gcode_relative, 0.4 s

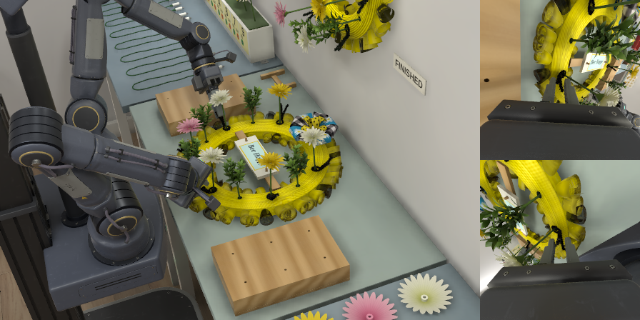R 273 -148 79, 34 59 -73, -74 -31 -60, 19. L 409 141 78, 3 -67 -75, 11 -74 66, 16. Base. Camera 59 -1426 1136, 19 77 -61, 94 -31 -10

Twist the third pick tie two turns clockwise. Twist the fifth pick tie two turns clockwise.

T1 G91 G1 X-0.3 Y-0.7 Z-0.6 A5.2 B11.2 C-12.5 S19.3
T2 G91 G1 X-0.2 Y0.0 Z0.1 A1.9 B-11.9 C-13.2 S16.5
